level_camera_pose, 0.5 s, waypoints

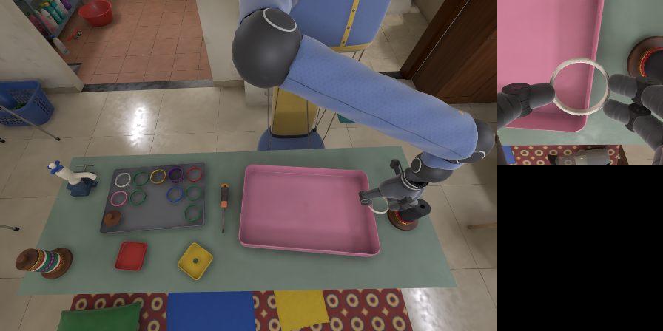R 412 749 252, 1 100 1, 100 -1 -5, 52, tips 0 -38 164, 15 37 166, -15 36 165. Base. Camera 914, -3 88 48, 100 4 0
R603687313501600501600499495052t500500500i500500500m500500500 B500500500

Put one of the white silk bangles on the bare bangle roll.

R643691312501600499600499495037t500505498i500495499m500497500
